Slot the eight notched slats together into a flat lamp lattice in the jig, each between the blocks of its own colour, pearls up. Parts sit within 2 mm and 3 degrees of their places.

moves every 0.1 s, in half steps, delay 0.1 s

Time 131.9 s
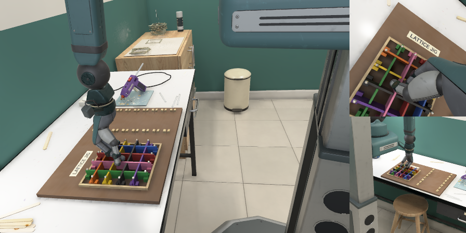C530 R457603382558579478427562529000t545545618i521546621m506540564e470458387

R500462500
R503450500
R500442500
R500444500
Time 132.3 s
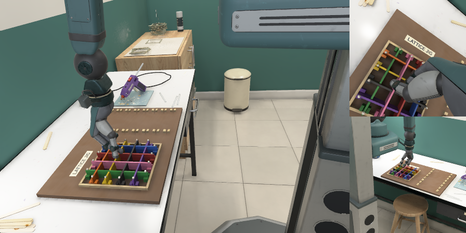C530 R457596382557579478427562530000t545545618i521546621m506540564e472451387

R500466500
hold
R500500500
hold
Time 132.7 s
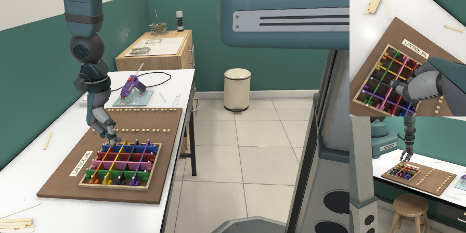C530 R457587382557579478427562530000t545545618i521546621m506540564e475444386

R503498500t484491505i497511503m500503511
R513486500t476473507i495531505
R524470501500502500500t476462506i497537505
R537456501t484456502i497543501
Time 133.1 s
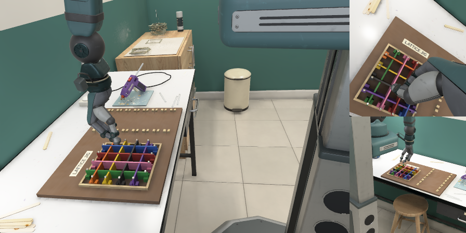C530 R458586381558579478427562529000t533536623i519557624m506542572e475442386

R547448500t491468499i498531499
R550446501t495480498i498520498
R547448500t497490498i499510498
R537458501
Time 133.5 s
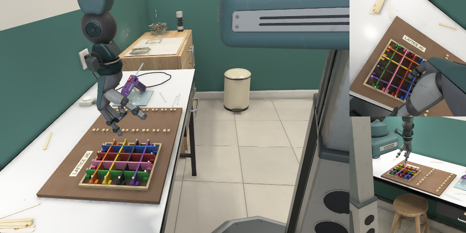C530 R467575381557579477427561530065t516493625i515602625m506543575e482431386

R527468501500502497500t500498499
R517480499
R510488500
R506494501500500500500
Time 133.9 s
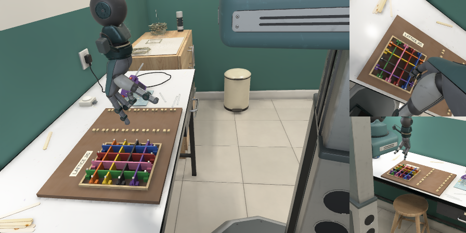C530 R474568381557579476428562531072t515488623i515606624m506543575e487423386

hold
hold
hold
hold
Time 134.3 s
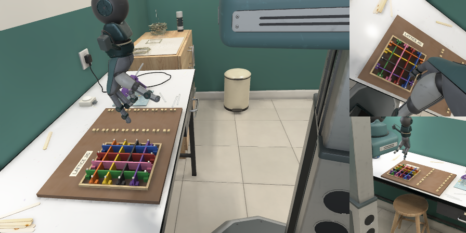C530 R474567381557579476428562531072t515488623i515606624m506543575e488422386

hold
hold
hold
hold
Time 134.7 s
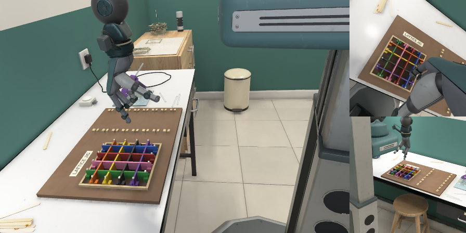C530 R474567381557579477428562531072t515488623i515606624m506543575e488423386

hold
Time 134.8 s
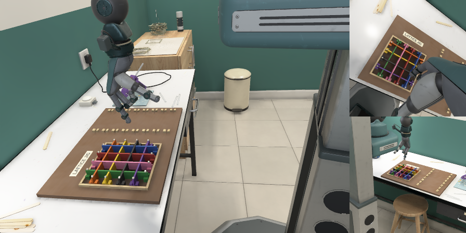C530 R474567381557579477428562531072t515488623i515606624m506543575e488423386

hold
hold
hold
hold
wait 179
done
